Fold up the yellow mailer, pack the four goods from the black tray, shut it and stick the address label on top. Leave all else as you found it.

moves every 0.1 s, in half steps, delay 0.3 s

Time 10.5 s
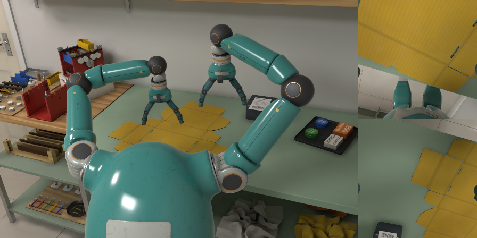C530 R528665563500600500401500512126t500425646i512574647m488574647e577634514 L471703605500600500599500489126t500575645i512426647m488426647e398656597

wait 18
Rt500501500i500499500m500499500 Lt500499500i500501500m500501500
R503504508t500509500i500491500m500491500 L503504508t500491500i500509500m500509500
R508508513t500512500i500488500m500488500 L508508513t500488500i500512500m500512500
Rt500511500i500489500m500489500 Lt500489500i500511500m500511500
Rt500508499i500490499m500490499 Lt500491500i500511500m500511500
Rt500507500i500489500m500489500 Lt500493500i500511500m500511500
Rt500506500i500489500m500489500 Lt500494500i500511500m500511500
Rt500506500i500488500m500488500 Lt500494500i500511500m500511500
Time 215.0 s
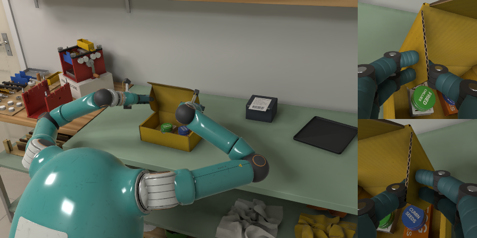C530 R502697613512537592593529476000t500491645i512506645m488508647e549705517 L456698637569539561572471438000t500509645i512494645m488492646e350708618

R493530491 L496528490497508507500
R496516501496494501500
L504504499
hold
L504502499
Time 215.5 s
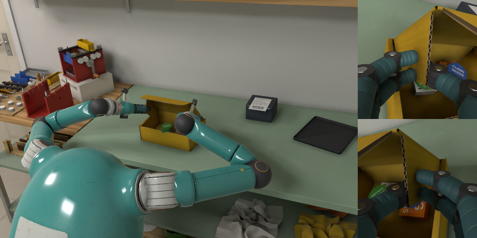C530 R499705608509541591594527478000t500491645i512506645m488507646e550707514 L453706633570542558571473435000t500509645i512493645m488493645e346710616

hold
hold
Lt500470479i500520490m500524486
hold
hold
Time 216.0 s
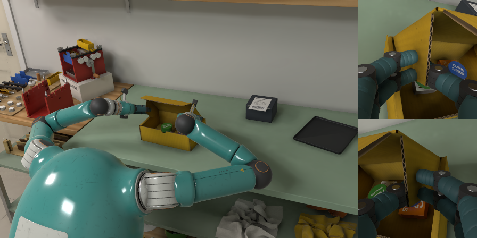C530 R499705609508541591594527479000t500491645i512506645m488507646e550707514 L453706633570542558571472435000t500509645i512493645m488493645e346710616

hold
Rt500530480i500481492m500475486
Rt500515492i500491497m500488494
Rt500499500i500499500m500500501
Rt500498500i500502500m500502500
Rt500497500i500503500m500503500
Rt500497499i500504500m500504499
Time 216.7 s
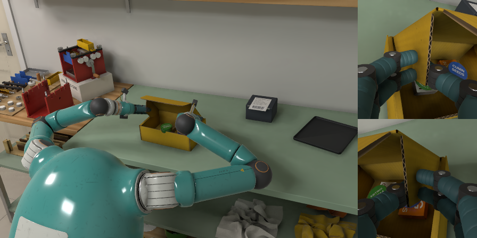C530 R499705609508541591594527479000t500491645i512506645m488507646e550707513 L453706633570542558571472435000t500509645i512493645m488493645e346710616

R500502502t500492500i500510501m500510500
Rt500484500i500521501m500520500
Rt500482501i500527500m500526500
Rt500487500i500517500m500524499
Ri500506500m500512499 Lt500469479i500518492
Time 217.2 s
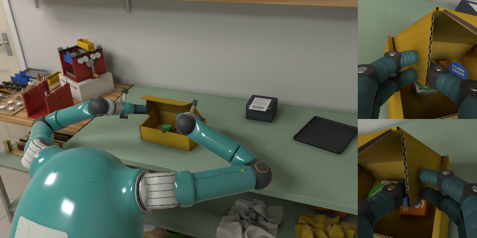C530 R499706609507542591594528480013t500484645i512514646m488514646e551707513 L453706633570542558571472435000t500509645i512493645m488493645e346710616

Rm500499500
Rm500494501
R500498488m500494501
R501494469i500499500
R505488457497502505500m500498500
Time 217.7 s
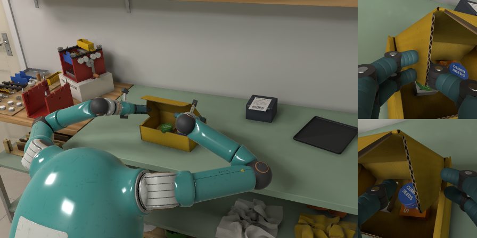C530 R499706609507542591594528480049t500468645i512532646m488536646e550707513 L454706632570542557570473434000t500509645i512494645m488493645e346710616

R513482455492508513500
R520480460487512520500
R525480468482514527500
R528480471480514529500
R528480473480514527500
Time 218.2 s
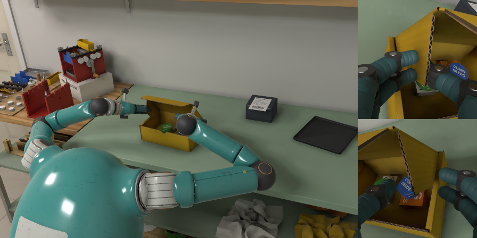C530 R501703600507546589591533475046t500468645i512531646m488532646e553703507 L454706632570542557570473434000t500509645i512494645m488493645e346710616

R526480474482514527500
R526482474482516529500
R523480478482518529500
R516478483482520527500
R503476491486522526500
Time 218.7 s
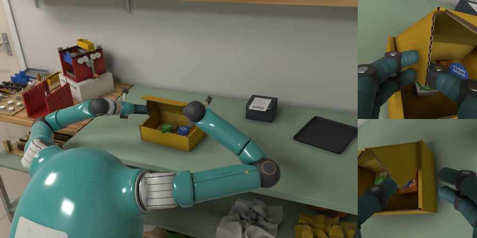C530 R508698592505562579576549457046t500468645i512531646m488531646e555696502 L454706632570542557570473434000t500509645i512494645m488493645e346710616

R493474497490524526500
R484472504492526526500
R475470510492526526500
R472470514494528523500
R472470514495528523500e482456539
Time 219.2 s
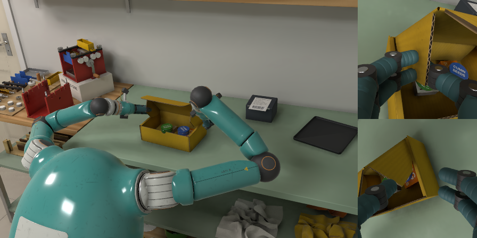C530 R510691589502572569550559437046t500468645i512531646m488531646e553691508 L454706632570542557570473434000t500509645i512494645m488493645e346710616

R472470514495528523500e485450531
R472470513494528523500e482448527 Le496500499
R468472517494528523500e478450530
R467472519494530523500e476452530
R464474526495530523500e471458537
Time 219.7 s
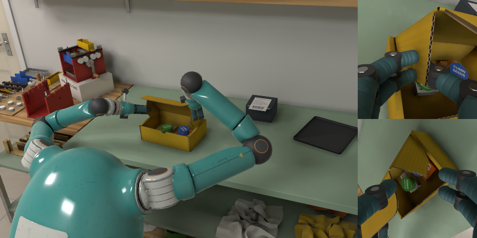C530 R502683592503576564518563424046t500468645i512531646m488531646e548680519 L454706632570542557570473434000t500509645i512494645m488493645e346709616

R457478535495528521500e465464546 Lt500469478i500517492m500524487
R447482549495528519500e453454552
R437490562493528517500e443462564
R432492573494528515500e430470574
R431498578494528513500
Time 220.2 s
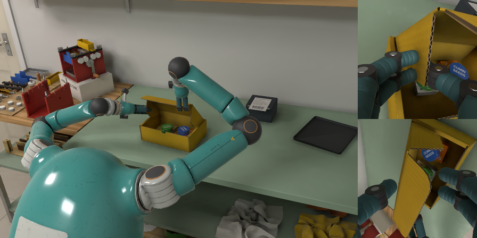C530 R492677599503581559484559421046t500468645i512531646m488531646e539668530 L454706632570542557570473434000t500509645i512494645m488493645e346710616

R431500576494526513500
R432504571494524513500
R449518550498518510500
R473536520
R494534501500502502500
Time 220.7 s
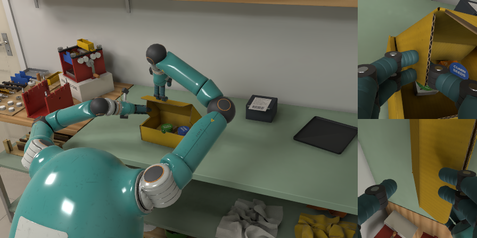C530 R474676619507585552456549425046t500468645i512531646m488531646e518662549 L454706632570543557570473434000t500509645i512494645m488493645e346709616

R502516498
hold
hold
Lt500470479i500516493m500523487
Ri500502501 Lt500484492i500508497m500512495
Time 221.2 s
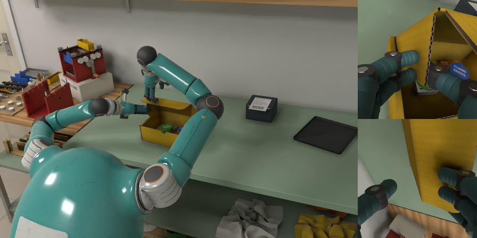C530 R468681623507586551450547427046t500468645i512530646m488531646e516664551 L454706632570543557570473434000t500509645i512494645m488493645e346710616

Lt500501500i500500501m500500501
Lt500502500i500498500m500498500
R500502500 Lt500503500i500497500m500497500
Lt500503499i500496499m500496499
Lt500508499i500489500m500490500
Ri500503501 Lt500515500i500480501m500481501
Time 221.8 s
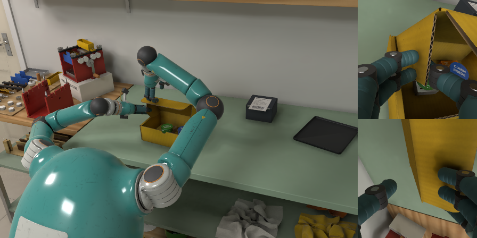C530 R468681623507586551450547427046t500468645i512530646m488531646e516665551 L454706632570543557570472434002t500512646i512493646m488492646e346710616

Li500483501m500479500
Li500490501m500482500
Lm500496500
Lm500503501
Lm500506501
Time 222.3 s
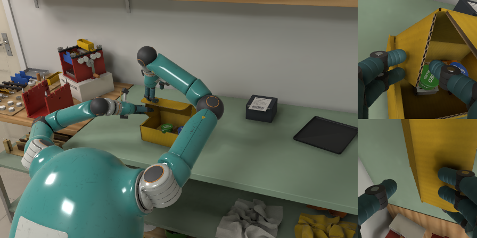C530 R468681623507586551450547427046t500468645i512531647m488531646e516665551 L454706633571543557570472434035t500525645i512475646m488472646e346710616

Ri500503500 L491498493
L475494484
L459492486494500501500
L451494496483500505500
L451498508473500506500
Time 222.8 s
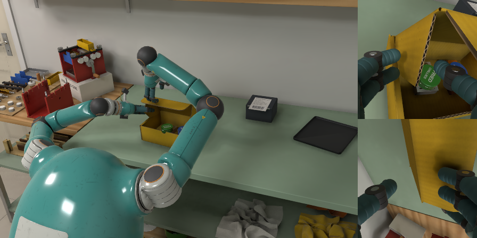C530 R468681623507586551450547427046t500468645i512531647m488531646e516665551 L452706631571543557570472434037t500527645i512474647m488473647e343709615

L454502519467498507500
L457504525465498508500
L458504527463498508500
L460504530463500508500
L465506536463502508500
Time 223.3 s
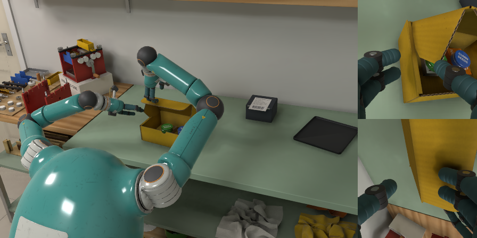C530 R468681623507586551450547427046t500468645i512531647m488531646e516665551 L440705633568557547572462442037t500527645i512474647m488474647e331701611

L481508547465504508500
L502510564469508507500
L524516579471512507500
L538518591473514506500
R500508498 L544518588477514506500
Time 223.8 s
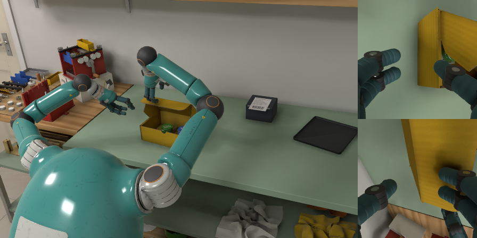C530 R468681623507586551450547427046t500468645i512531647m488531646e516665551 L432707643564573524574449456037t500527645i512474647m488474647e333700612

R497516492500502500500 L547518580481512507500
R494524487 L551520569483510507500
R493532481500502500500 L570522550487508508500
R493538479 L586526529490508512500
R493534481500502500500 L589524514494506511500
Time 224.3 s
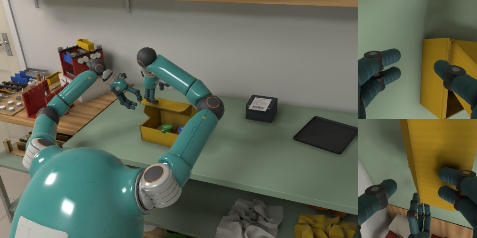C530 R468683622507586551450547428046t500468645i512531646m488531646e517666551 L442712664561579498572444459037t500527645i512474647m488474647e361699621

R494528485i500502501 L584522509495504509500
R495520491 L575520498497504509500
L566520484499502506500
L557518473
L548516468
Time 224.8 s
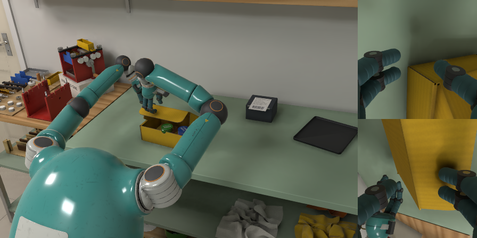C530 R466692617508586551449547428046t500468645i512531646m488531646e520670551 L464718669554583486573446459037t500527645i512474647m488474647e394688618

L543512467
L543512465500500500500
L531510467
L510506472
L497502482
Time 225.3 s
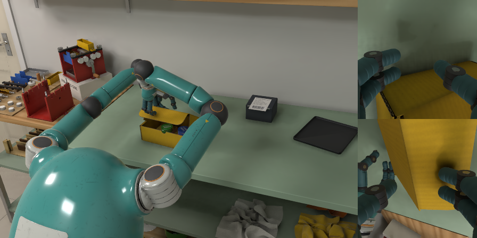C530 R465692617508586550449547428046t500468645i512531647m488531646e520670551 L478722661552584486574447458037t500527645i512474647m488474647e399692616

hold
L500498498
hold
Ri500501500
R500516502
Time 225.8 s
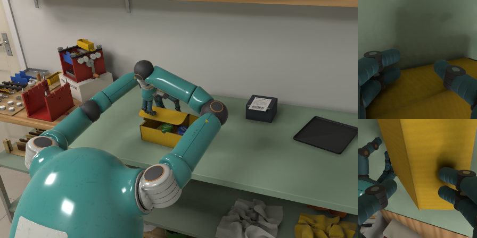C530 R465692617508586551449547428047t500468645i512532647m488531646e520670551 L480723656552584485574447458037t500527645i512474647m488474647e396695617

R503536504
R506550511
R511554521 Lm500501500
R514552526i500499500
R514550524i500496500
R508544515496500503500i500495500
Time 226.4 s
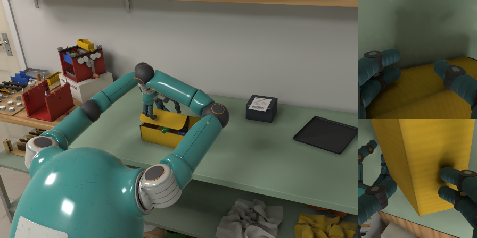C530 R466699618508586550449547428048t500468645i512534647m488531646e521675551 L480723656552584485574447458037t500527645i512474647m488474647e397695617

R499538504489498508500i500494500
R494534501481496511500i500493499m500496500 Lm500501499
R492526501478496514500i500493499m500495500
R492514501481496511500i500493499
Rt500502500i500497500m500498500
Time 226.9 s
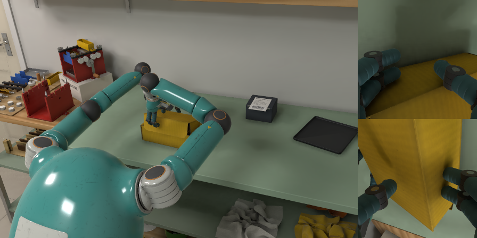C530 R467710620503590544448539424049t500468645i512535647m488534646e522681552 L480723656552584485573447457037t500527645i512474647m488473647e397695617

Rt500507499i500496500m500496500
Lm500502500
Ri500495499m500496499 Lm500502501
R500506502495498505500
R500510502485496508500
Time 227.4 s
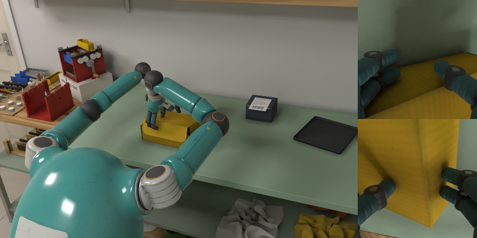C530 R466712620497594535448528419049t500468645i512534647m488533647e521682553 L480723656552584485574447457037t500527645i512474647m488473646e397695617

R502512502478496512500
R502514502474494514500
R502514500474494516500t500504500i500494500m500496500
R502512500476494514500t500503500
R500510498481496511500t500499500
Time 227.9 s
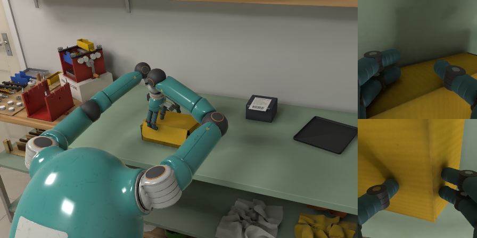C530 R466714620490597524449515416044t500471645i512533646m488531646e519683555 L480723656552584485574447458036t500527645i512474647m488474647e397695617

Rt500494501i500502501m500503501
Rt500494501i500503500
Rt500494501
Rm500501500 Lm500499500
R502504500498496498500t500486501i500509500m500508500
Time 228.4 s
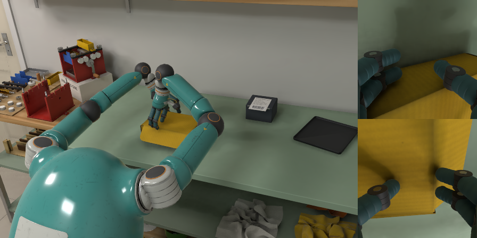C530 R466715619481598510451499413041t500471645i512529647m488529646e517684556 L480723656552584485574447458036t500527645i512474647m488475647e397695617

R505494495497492496500t500474500i500517500m500517500
R507488491501492496500t500463498i500524500m500524500 Lm500499499
R501490484507498493500t500466496i500520500m500521500
R497498478511502490500t500476495m500513499
R496504476513502490500
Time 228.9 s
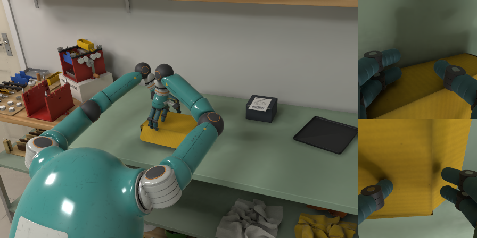C530 R467714618483598509454500411070t500453646i512541647m488541647e517683556 L480723656552584485574447458036t500527645i512474647m488474647e396695617

R496506476515504490500t500506502
R496506476515504490500t500514504i500501500
R494506477515502490500t500515504 Lm500499501
R495508479517502489500t500510502
R497510480516504487500t500508501 Lm500500501
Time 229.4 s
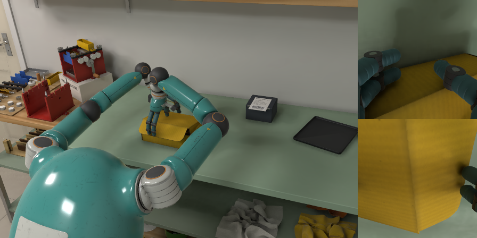C530 R466714613492598520453514413111t500429642i512557647m488557646e522683553 L480723656552584485574447458036t500527645i512474647m488474646e396695617

R499510482516504487500t500507501 Lm500501500
R500510486515502490500t500507501
R502512490513502490500
R503514491513504490500t500505501
R503514493515504490500
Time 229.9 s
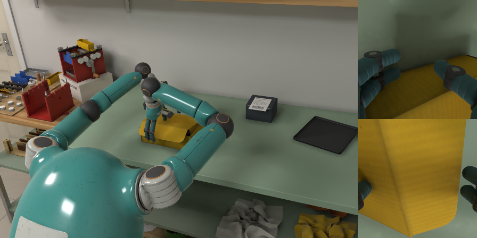C530 R465715608503593536454533418100t500440645i512557647m488557646e525682550 L480723656552584485574447458037t500527645i512474647m488473647e396695617

R505514493515502490500
R505516495515502490500
R506516499513502490500
R504516501511502492500t500502501
R503514504511502494500
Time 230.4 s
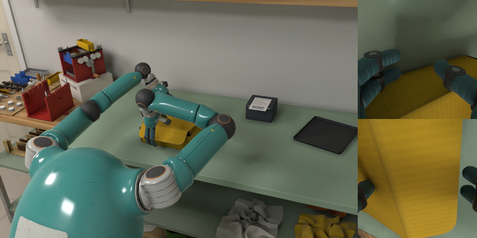C530 R467718606513587548456548424098t500443646i512557647m488557646e526683549 L480723656552584485574447458036t500527645i512474647m488474647e396695617

R503512506510502496500t500501500
R503506506506500497500t500501500
Rt500499500
hold
hold
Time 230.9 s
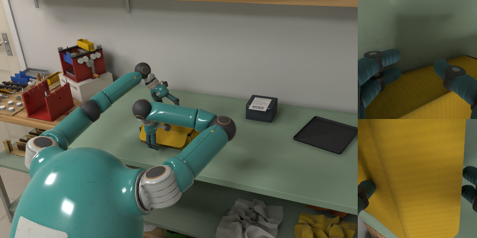C530 R467722607519580557458559431097t500444646i512557647m488557646e526685549 L480723656552584486574447458036t500527645i512474647m488474647e396695617

R509496507493496505500t500499500 L493500491500490500500
R516492514489492508500 L487500484500482500500
R515492516493494505500 L490502489
R511492517t500499499 L497500496500496500500
R509492519
